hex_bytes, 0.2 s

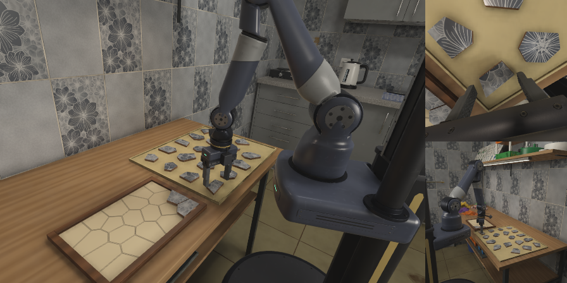R 50 439 670, -1 100 0, 81 1 58, 75. Base. Camera 479, 3 41 91, 100 -8 0

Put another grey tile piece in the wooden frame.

80B81483D7FA7FD825517800800800
